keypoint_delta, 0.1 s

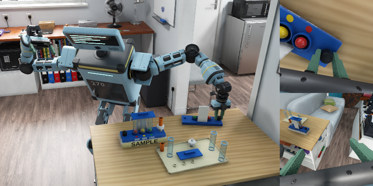R -565 552 1602, 49 42 -76, -75 -25 -62, 110. L 503 936 1500, 0 100 1, 97 0 24, 27. Base. Camera 975, 0 46 89, 100 -1 0

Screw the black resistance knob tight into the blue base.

R500500500 L500500500496499498504499501 B500500500
